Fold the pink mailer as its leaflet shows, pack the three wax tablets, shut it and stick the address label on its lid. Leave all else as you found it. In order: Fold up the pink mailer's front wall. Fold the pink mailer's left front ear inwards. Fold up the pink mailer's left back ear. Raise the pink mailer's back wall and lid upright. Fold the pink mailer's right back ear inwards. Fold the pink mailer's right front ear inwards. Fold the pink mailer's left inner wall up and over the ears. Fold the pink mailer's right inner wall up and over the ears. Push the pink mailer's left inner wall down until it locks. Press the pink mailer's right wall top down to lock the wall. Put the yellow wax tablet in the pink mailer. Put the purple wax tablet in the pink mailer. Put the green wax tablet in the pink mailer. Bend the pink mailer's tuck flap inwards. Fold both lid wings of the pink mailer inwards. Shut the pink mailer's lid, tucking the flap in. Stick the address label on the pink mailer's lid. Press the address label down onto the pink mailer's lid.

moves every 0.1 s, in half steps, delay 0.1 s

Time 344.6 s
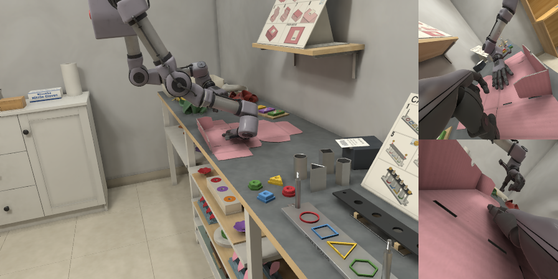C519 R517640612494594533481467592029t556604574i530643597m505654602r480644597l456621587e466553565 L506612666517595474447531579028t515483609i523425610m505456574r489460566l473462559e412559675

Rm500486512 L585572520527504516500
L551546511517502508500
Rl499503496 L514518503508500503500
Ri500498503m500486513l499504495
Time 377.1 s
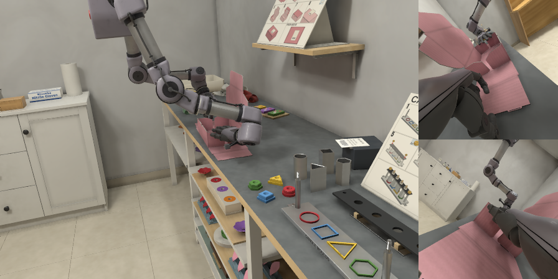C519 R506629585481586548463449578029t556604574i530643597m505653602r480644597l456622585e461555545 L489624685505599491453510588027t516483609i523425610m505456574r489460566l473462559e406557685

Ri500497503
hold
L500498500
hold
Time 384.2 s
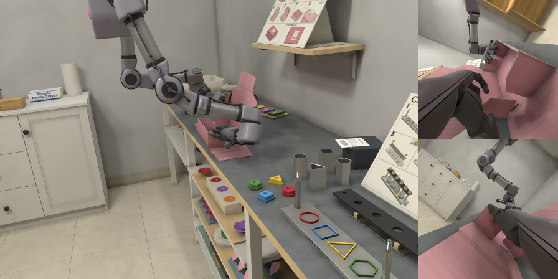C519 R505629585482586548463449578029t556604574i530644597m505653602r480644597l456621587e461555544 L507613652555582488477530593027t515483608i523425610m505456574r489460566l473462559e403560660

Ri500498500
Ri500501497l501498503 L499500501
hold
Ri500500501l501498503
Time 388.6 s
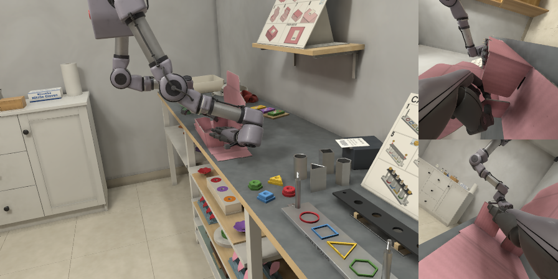C519 R504629585473585546467447578029t556604574i530643597m505653602r480644597l455625582e464554546 L501617652570571495477529593000t514464608i521451609m505455563r488458556l472461551e392558658

Rl502492509 L497504500500500497500
R497504503l502492510 L497504500501500496500
R497494503l502492509 L497506500
R493480499496500499500i500501499 L499506501
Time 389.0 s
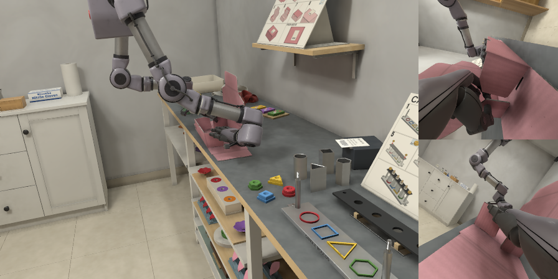C519 R503628585474585546467447578029t556604574i530643598m505653602r480644597l456621586e463554545 L501618651572570496477529593000t514464608i521451609m505455563r488458556l472461551e391558658

R483466492500500480500
R479458487503500475500l500500499
R480458486l499506494
R490470490l499505494
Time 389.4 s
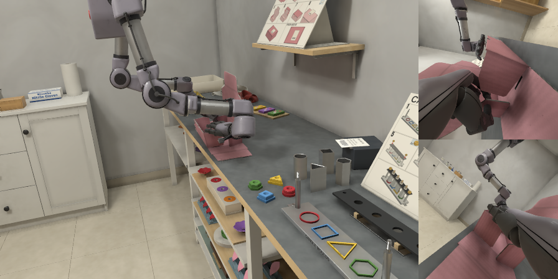C519 R500621583485587547461451578029t556604574i530643597m505653602r480644597l457616592e450557540 L500618652572569496477529593000t514464608i521451609m505455563r488458556l472461551e391558658

R497486497l499505495 L500502500
hold
hold
R499502499 Lt506485492r500499500l500499500
R516502476499500501500l500500499
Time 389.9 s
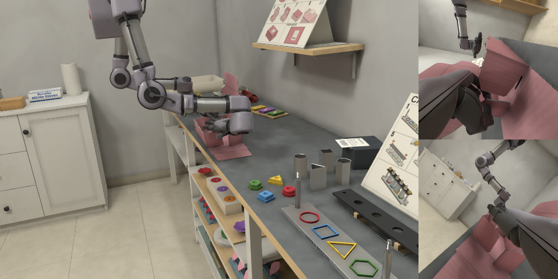C519 R500619582485587547461451578029t556604574i530643597m505653602r480644597l456622585e447557537 L500618652572569496477529593000t514464608i521451609m505455563r488458556l472461551e391558658

R547504436493500507500
R559510407490500507500l500500499
R547522402
R520542426
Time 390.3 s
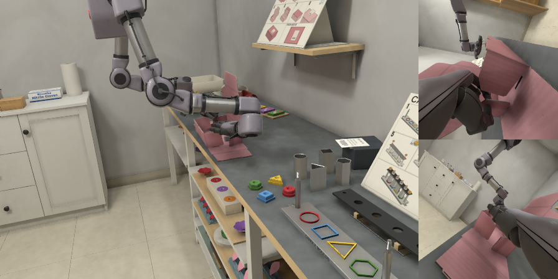C519 R509620568481588543463453580029t556604574i530643597m505653602r480644597l456622585e461552531 L501618652572569496477529593000t514464608i521451609m505455563r488457556l472460551e391558658

R507558459
R500558492
R496540516
R492524531
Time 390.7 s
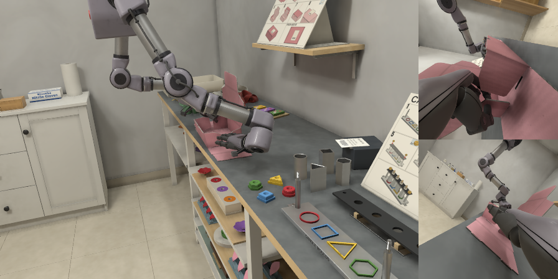C519 R510630561481588544463453580029t556604574i530643597m505653602r480644597l456622585e472548535 L501618652572569496477529593000t514464608i521451609m505455563r488457556l472460551e391558658

R490510541
R489504545
R487502547r500500501
R490500544
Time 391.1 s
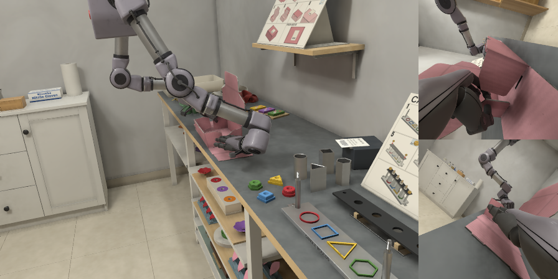C519 R508633569481588543462453580029t556604574i530643597m505653602r480645597l456622585e470550539 L501618652572569496477529593000t514464608i521451609m505455563r488457556l472460551e391558658

R493500538
R494500528r500501499
R496500518r500500499
R499500504r500501499
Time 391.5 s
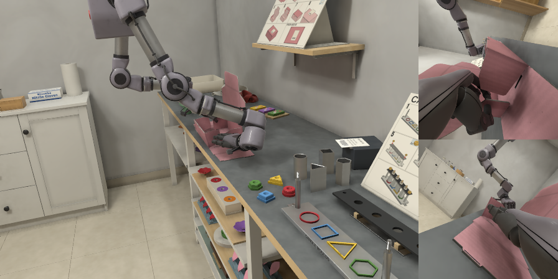C519 R507633577481588543462453580029t556604574i530643597m505653602r480645598l456622585e465553542 L501618652572569496477529593000t514464608i521451609m505455563r488457556l472460551e391558658

R503500483
R506498466r500499500
R509494455r500499501
R510480459
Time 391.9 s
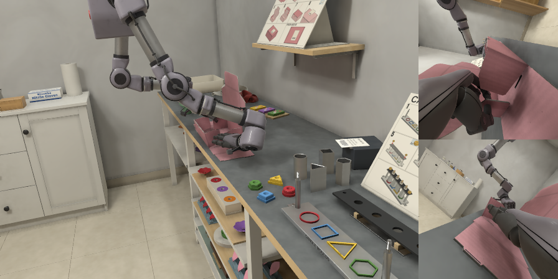C519 R507633574481589543462453580029t556604574i530643597m505653602r480645597l456622585e466552541 L500618652572569496477529593000t514464608i521451609m505455563r488457556l472460551e391558658

R507460470
R500446492
R494440511
R480450542504500499500
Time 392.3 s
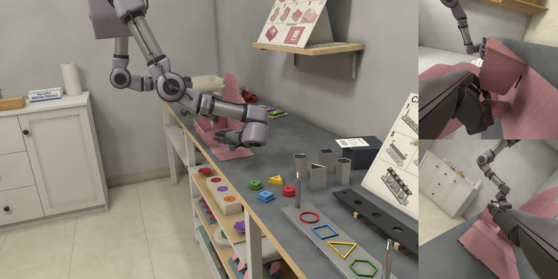C519 R509626568482589542462454580029t556604574i530643597m505653602r480645598l456622585e462553535 L501618652572569496477529593000t514464608i521451609m505455563r488457556l472460551e391558658

R456474578508500494500 Lt507484492i499514489
R452496579510500493500
R472502545
hold
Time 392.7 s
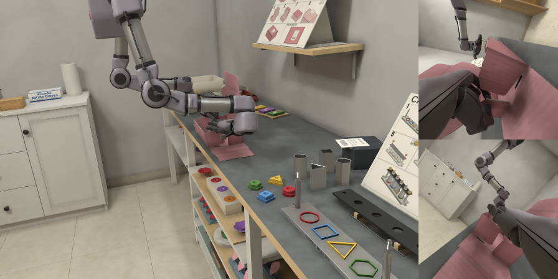C519 R502619581484587546461452578029t556604574i530643597m505653602r480645598l456622585e449557537 L500618652572570496477529593000t514463608i521451610m505455563r488457556l472460551e391558658

R503498497
hold
R499500501
hold
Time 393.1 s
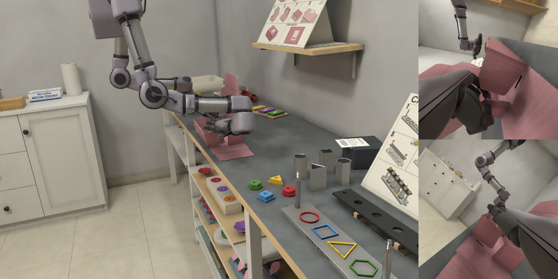C519 R501619582485587547460451578029t556604574i530643597m505653602r480645598l456622585e448557537 L500618652572569496477529593000t514463608i521451610m505455563r488457556l472460551e391558658

hold
hold
R510516499500498497500
R517530497501496496500
R514530500501496496500
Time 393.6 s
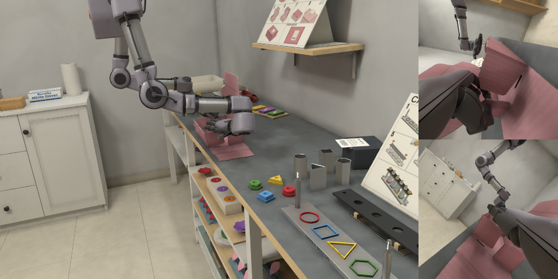C519 R501620582485587547460451578029t556604574i530643597m505653602r480645598l456622585e449557538 L500618652572569496477529593000t514463608i521451610m505455563r488457556l472460551e391558658

R504524499
R500520500
R500514500
R506508503
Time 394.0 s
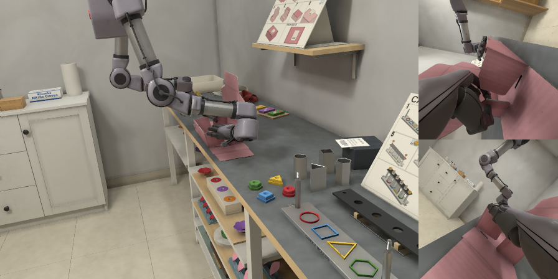C519 R503626582486587547458451576029t556604574i530643597m505653602r480645598l456622585e454556540 L500618652572569496477529593000t514463608i521451610m505455563r488457556l472460551e391558658

R508506503
R513506504499500501500i500499501
R513508504
R510510504497500506500i500498502
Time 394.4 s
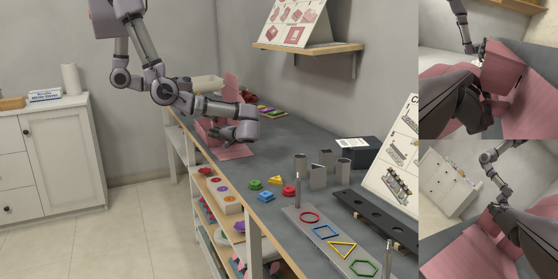C519 R505627583485587547458451577030t556604574i530644596m505653602r480645598l456622585e457556542 L500618652572569496477529593000t514463608i521451610m505455563r488457556l472460551e391558658

R507510504497500508500
R501510504497500508500
R497510506499500507500i500498502
R496508504499500504500i500498503
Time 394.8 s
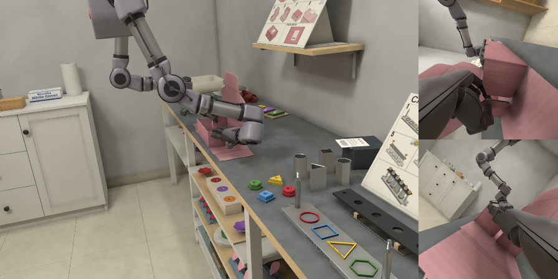C519 R506629584481587546460450577029t556604574i530644596m505653602r480645598l456622585e463554545 L500618652572569496477529593000t514463608i521451610m505455563r488457556l472460551e391558658

R497506503
Rl500501500 Lt508484491
R497506500
Rl500499502
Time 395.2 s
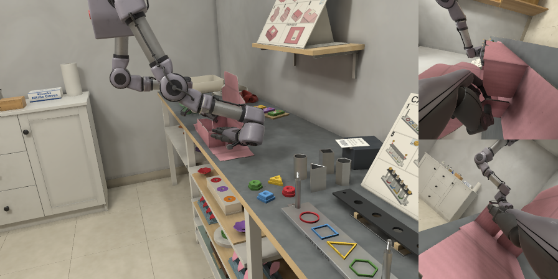C519 R506629585479586546461449577030t556604574i531645594m505653602r480645598l455623584e464554546 L500618652572569496477529593000t514463608i521451610m505455563r488457556l472460551e391558658

Ri499496505l501497504
Lt506488494i499511492
Ri499495505l501497504 L500500500t502496498i500504497
Ri499495506l501497503 L500496500t500501500i500500501
